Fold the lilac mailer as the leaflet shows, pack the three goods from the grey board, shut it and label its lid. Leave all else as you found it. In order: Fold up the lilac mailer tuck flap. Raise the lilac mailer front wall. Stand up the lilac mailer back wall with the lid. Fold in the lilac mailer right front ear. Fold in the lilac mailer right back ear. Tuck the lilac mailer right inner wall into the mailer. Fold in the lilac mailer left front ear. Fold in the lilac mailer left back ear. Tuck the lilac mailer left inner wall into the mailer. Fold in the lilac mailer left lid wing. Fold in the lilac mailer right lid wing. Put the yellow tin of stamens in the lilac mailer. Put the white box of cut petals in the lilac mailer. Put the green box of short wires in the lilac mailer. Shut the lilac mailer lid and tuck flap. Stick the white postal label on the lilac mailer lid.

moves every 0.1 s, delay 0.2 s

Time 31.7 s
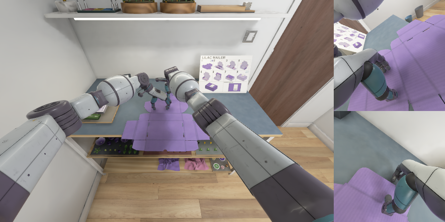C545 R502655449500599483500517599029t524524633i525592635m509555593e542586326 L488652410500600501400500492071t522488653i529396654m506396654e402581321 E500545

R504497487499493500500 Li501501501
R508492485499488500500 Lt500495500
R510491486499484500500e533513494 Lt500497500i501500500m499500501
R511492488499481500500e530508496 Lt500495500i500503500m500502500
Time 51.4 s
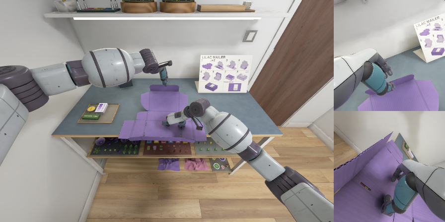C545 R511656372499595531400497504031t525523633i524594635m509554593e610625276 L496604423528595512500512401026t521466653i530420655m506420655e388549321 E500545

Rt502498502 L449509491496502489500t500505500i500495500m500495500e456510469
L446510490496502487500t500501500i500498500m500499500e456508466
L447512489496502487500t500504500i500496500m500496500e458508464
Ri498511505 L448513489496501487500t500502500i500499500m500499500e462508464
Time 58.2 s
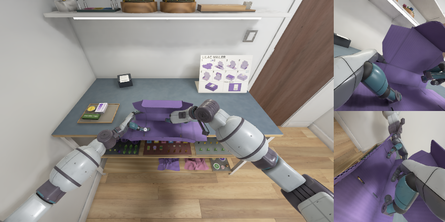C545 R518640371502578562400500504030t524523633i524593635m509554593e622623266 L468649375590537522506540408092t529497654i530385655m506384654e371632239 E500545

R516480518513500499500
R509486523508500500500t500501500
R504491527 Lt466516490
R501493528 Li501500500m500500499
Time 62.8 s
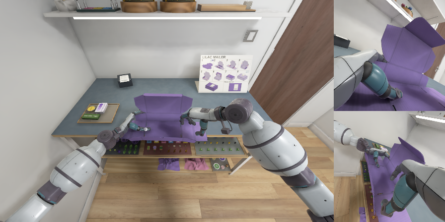C545 R531629346479598504422480560073t525503652i525620654m504572638e630624249 L468650375590538522505541409089t534492655i530382654m506384655e372632238 E500545

Rt497496499m502520501
hold
hold
hold
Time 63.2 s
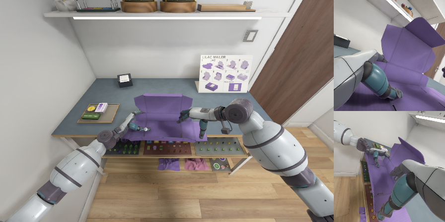C545 R531629346478598504422480560117t522488652i530629654m505623655e630624249 L468650375590538522505541409089t534492655i530382654m506384655e372632238 E500545

hold
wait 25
R505501491499502500500
R510502479497505499500
R515502466496508499500e516496467
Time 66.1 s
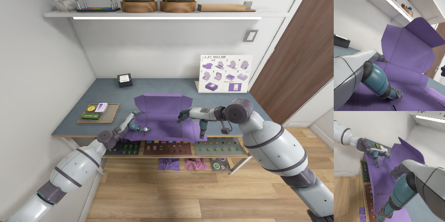C545 R531629346478598504423480560119t522486652i530629654m506630655e630624249 L468650375590538522505541409089t534492655i530382654m506384655e372632238 E500545

R519503457495510499500e520493457
R521503453494510498500e523487453
R520505454494510498500e522484453
R516517463495507498500e516488456
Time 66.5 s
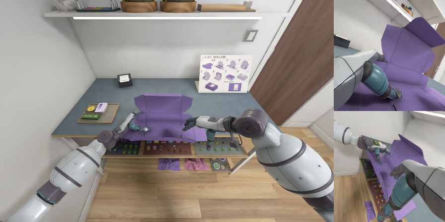C545 R539630327481598500432487572119t522486652i530629654m506630655e639620231 L468650375590539522504541409089t534492655i530382654m506384655e372632238 E500545

R512531474496504499500e508495461
R508539492498499499500e501500475
R506540508500494499500e498503492
R508527526502490499500
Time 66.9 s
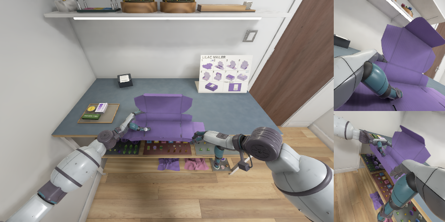C545 R544639315482598497438491578119t522486652i530629654m506630655e643617216 L468650375590538522505542409089t534492655i530382654m506384655e372633238 E500545

R509512538502489500500
R505502544501493500500
R496501543500497500500
R481500537m499501499
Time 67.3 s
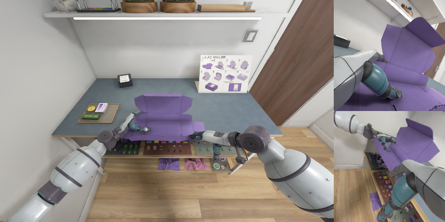C545 R548648326483599497427490568119t522486652i530629654m506630655e643618221 L468650375590538522505542409089t534492655i530382654m506384655e372633238 E500545

R469500528m499502499
R462500513501501500500
R460500500i500503499m500501500e474521514
R467501492
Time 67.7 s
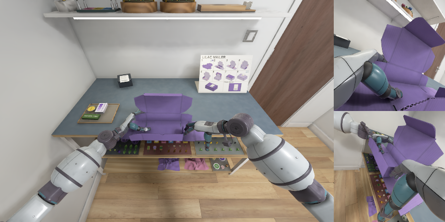C545 R538648340483598496426490567119t522486652i530627654m505630654e634624237 L468650375590538522505542409089t534492655i530382654m506384655e372633238 E500545

R477501490m500499500
R489500494
hold
R500501501
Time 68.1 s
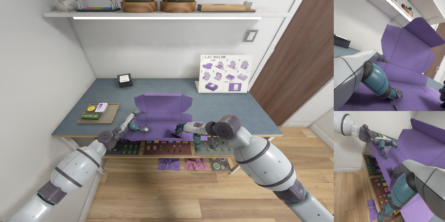C545 R526648337483599497427489567119t522486652i530630653m505630654e626631241 L468650375590538522505542409089t534492655i530382654m506384655e372633238 E500545

hold
hold
R509501506
R519501511
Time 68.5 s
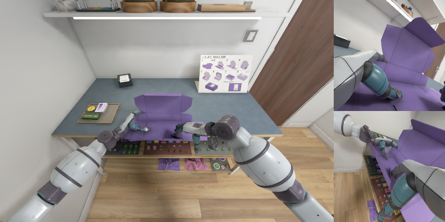C545 R525648337483599497427489567119t522486652i530630653m505630654e626631241 L468650375590538522505542409089t534492655i530382654m506384655e372633238 E500545

R532501513
R542502514
R545501519
R543501525i500499500
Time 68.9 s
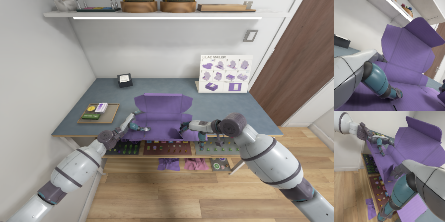C545 R536648341483599497427489567119t522486652i530631653m505630654e630627240 L468650375590538522505542409089t534492655i530382654m506384655e372633238 E500545

R541502529e508489506
R539503530e505492509
R533502534e500494516
R526501539e494497524
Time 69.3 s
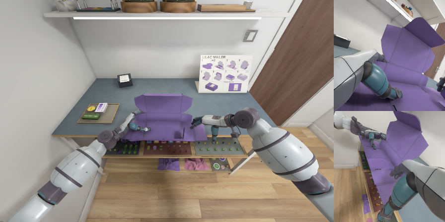C545 R554648351483598497427489567119t521486652i530629653m505630654e636621240 L468650375590538522505542409089t534492655i530382654m506384655e372633238 E500545

R514501545500500499500
R502502545
R482502534
R468504517
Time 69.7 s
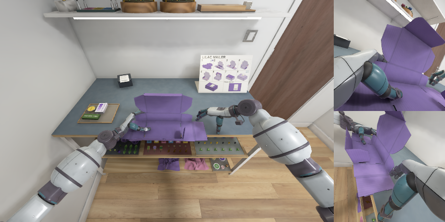C545 R563649371482598497426489567119t521486652i530629653m505630654e632620255 L468650375590538522505542409089t534492655i530382654m506384655e372633238 E500545

R471503491
R482501469
R485501461
R479501463
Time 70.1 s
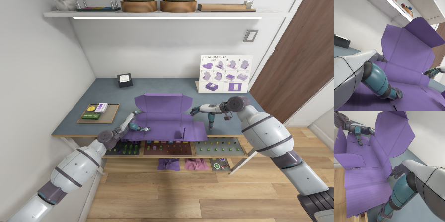C545 R553649369483599497427490567119t521486652i530630653m505630654e629622255 L468650374590538522505542409089t535493655i530382654m507384655e373633238 E500545

R471502471i500499501
R464502480 Lt487510499m499500500
R460501493i501499500
R461501504
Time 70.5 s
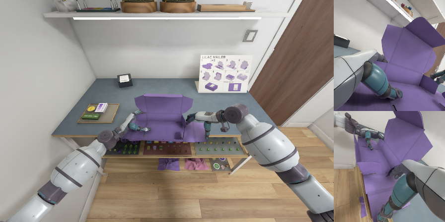C545 R541649356483599498427489567119t521486652i529629654m505630654e628626249 L468650375590538522504541409089t535492655i530382654m506384655e372633238 E500545

R468500511i501501499
R478501512i500502500m501501500
R489501508m501502500
R499501503
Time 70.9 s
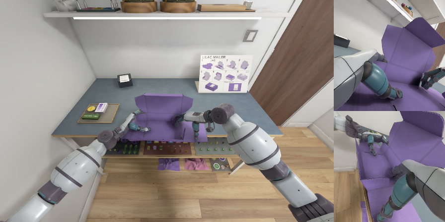C545 R528649358483599497427490567119t521486652i530629653m505629654e621629255 L468650375590538522504541409089t535493655i530382654m506384655e372633238 E500545

R510500496
R520500491
R534501488
R542500487499501501500t500502500i500499500m499499500e527488473
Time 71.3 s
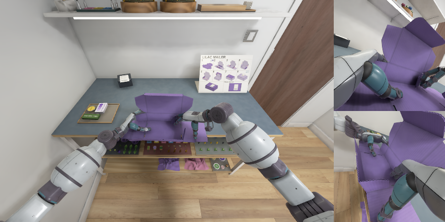C545 R529649358484599497426489567119t521486652i530629654m506630654e620629256 L468650375590538522504541409089t535493655i530382654m506384655e372632238 E500545

R539497486499506503500
R528495485498511504500t500503501i500498500m500497500
R518495486498514504500m500497500
R511496489498516505500t500503501m500498500
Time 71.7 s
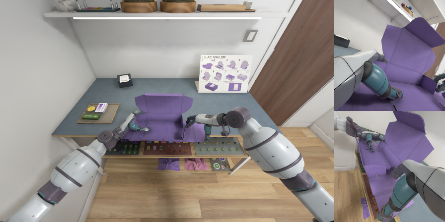C545 R545648351480598498431488571119t522488652i530624655m506630654e631625244 L468650375590538522504541409089t535493655i530382654m506384655e372632238 E500545

R507497490498517506500t500503501i500505498
R506497490498517506500t500508502i500503499m500499500
R507496489498517505500t500502500i500505498m500498500
R507496489498517505500t500502500i500502499m500495500
